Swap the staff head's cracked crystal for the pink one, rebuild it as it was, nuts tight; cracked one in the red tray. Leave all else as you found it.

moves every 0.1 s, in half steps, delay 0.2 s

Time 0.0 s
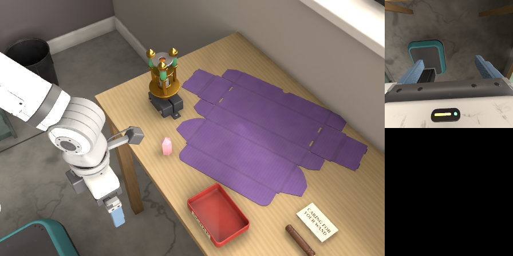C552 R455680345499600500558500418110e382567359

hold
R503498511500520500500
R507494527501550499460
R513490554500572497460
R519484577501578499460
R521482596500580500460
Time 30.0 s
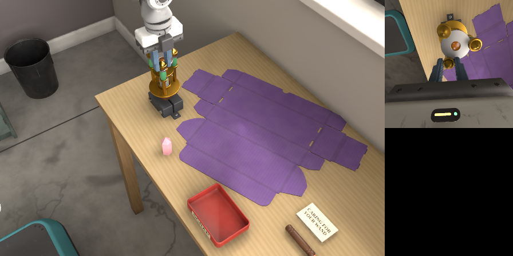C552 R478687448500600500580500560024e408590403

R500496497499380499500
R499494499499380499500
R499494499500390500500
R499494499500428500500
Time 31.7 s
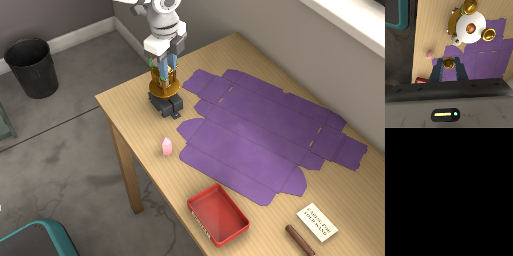C552 R485686435500600500571500571024e411589396

R539586426500608500500
R536590428500606500500
R535590430500606500500
R535592433500608500500
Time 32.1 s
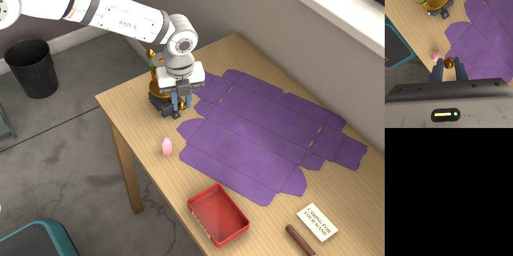C552 R493701421500600500599500511024e418595392

R532594438500608500500
R528592448500608500500
R520580461500604500500
R510556479501588499500
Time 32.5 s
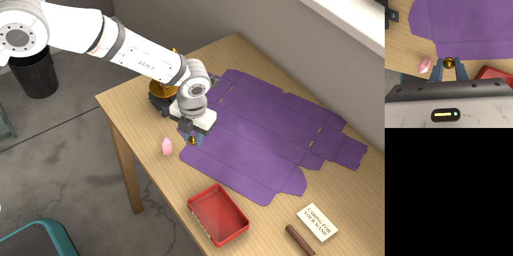C552 R500720407499600500580501440024e429605387

R504532493500568497500
R500516500499538499500
R500510500500514500500
R500510500
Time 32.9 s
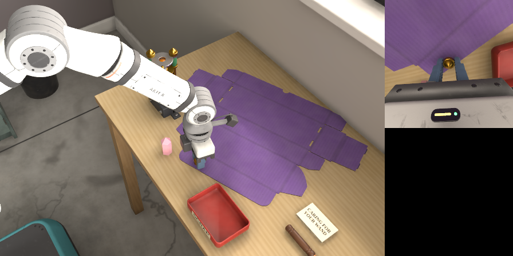C552 R502733402500600500526500403024e434614386

R499510499
hold
hold
R499506499500500500515
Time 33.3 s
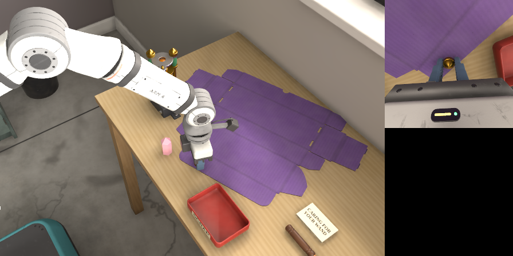C552 R503734402500600500523500403024e435614386

R499504499500500500513
hold
hold
R499504499
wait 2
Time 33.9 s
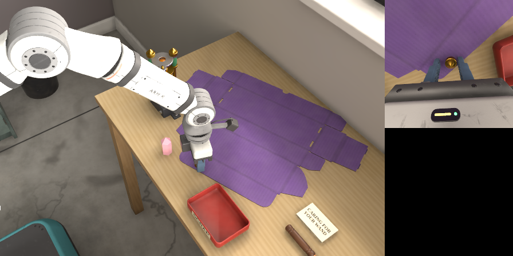C552 R502734402500600500523500403038e435614386

hold
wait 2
R500486500
R499464501
R499430501
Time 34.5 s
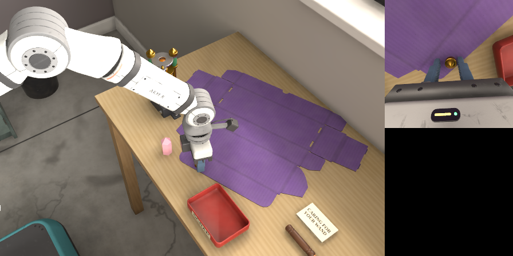C552 R502734402500600500523500403036e434614386

R499406504500500500497
R497392508500504500500
R494390514500516500500
R493390521501552501500
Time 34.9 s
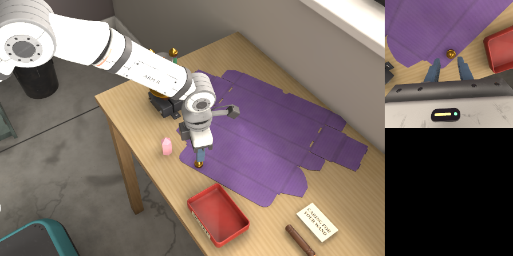C552 R502719403500600500523500403037e430607385

R491392525501588501500
R491394534501606501500
R490396541501610501500
R485402551501610501500
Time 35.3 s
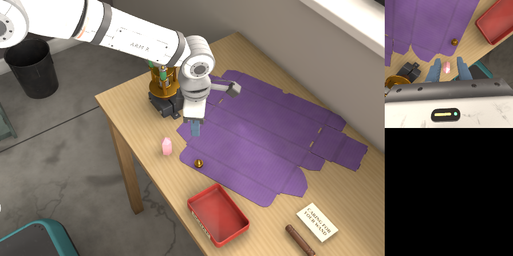C552 R501694408501600500471500404034e420594385

R482408556501612501500
R481414566501612501500
R479422573501610501500
R475434583501610501500
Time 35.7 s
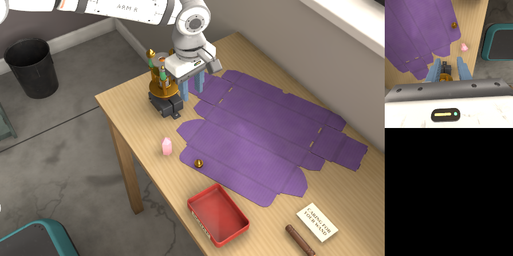C552 R497675419501600500412501453034e414589389

R472444592501610501500
R470460599501612501500
R470480601501608501500
R472506603501584501500
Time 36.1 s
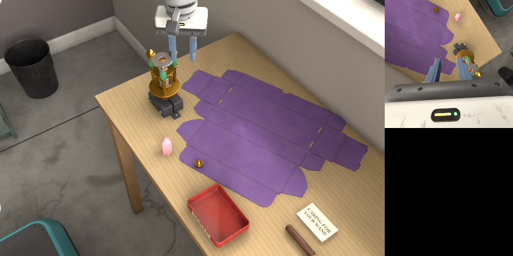C552 R493664435500600500402500518034e411588394

R473530599500556500500
R476560582500528500500
R482582562
R490588535
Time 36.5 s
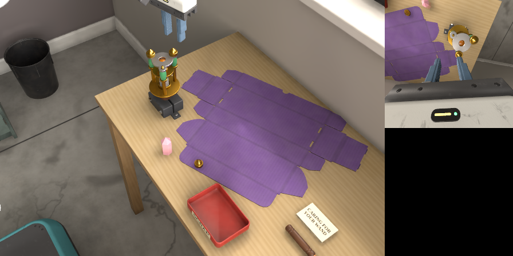C552 R487667455500600499425500566034e410593404

R496580515
R499560504
R499538501
R500522500
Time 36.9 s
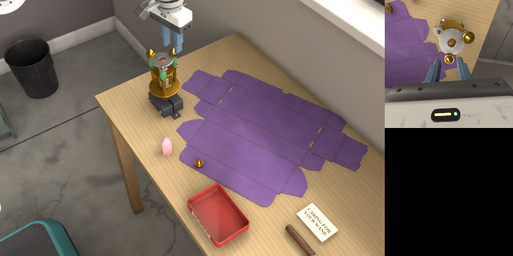C552 R485684462500600500426500567034e412599410

R500512500
hold
hold
hold
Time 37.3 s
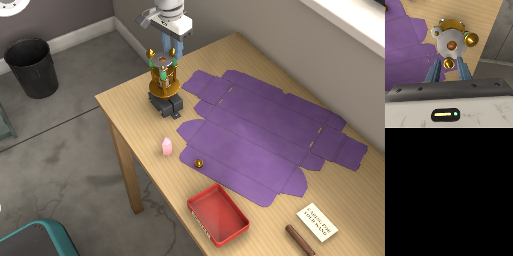C552 R485688462500600500426500567034e413600411

R500500500500454500479
R500500500500408500500
R500500500500384500500
R499500499499382499500
R499500499499382499500
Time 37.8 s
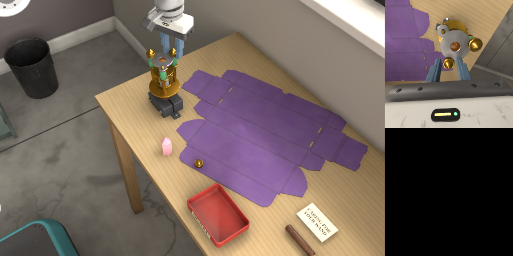C552 R485688462500600500409500541028e413600411

R497500500500382500500
R497500500500380500500
R497500500500380500500
R496500499500382500500
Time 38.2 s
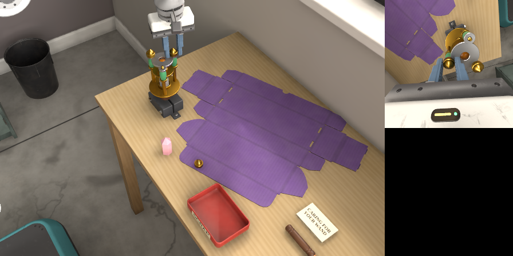C552 R486688462500600500412500452025e413600411

R496500499500382500500
R496500499499382499500
R496500499499382499500
R494500497499382499500
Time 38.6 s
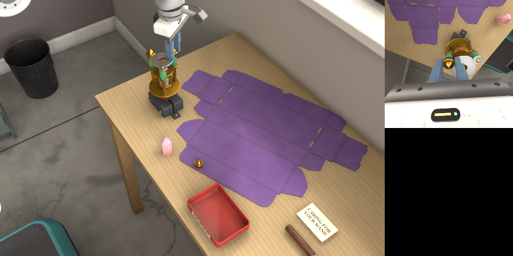C552 R486688462500600500477500403025e413600411

R496500496497380500500
R496500496497380500500
R496500496497382500500
R496500496497382500500
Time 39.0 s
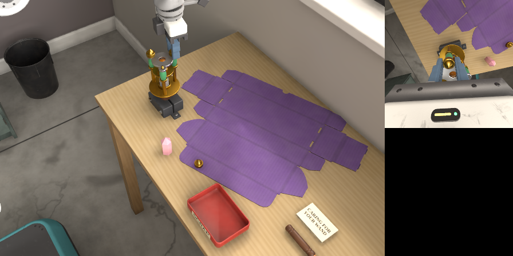C552 R486688462501600501548500412025e413600411

R497500494497382500500
R497500494496382499500
R497500494497382497500
R497500494499382499500
